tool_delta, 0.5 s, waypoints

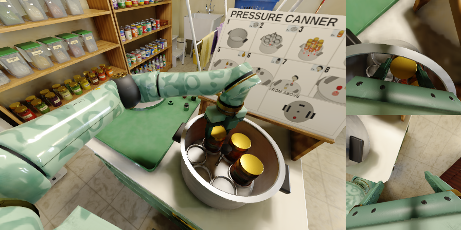R 435 274 30, -1 100 1, 100 1 8, 110. L 158 377 277, 0 100 0, 97 0 24, 63. Base. Head 21 46. Camera 474, 0 72 70, 100 0 0

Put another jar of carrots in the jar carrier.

R500500500 L500500500500500500515 B500500500
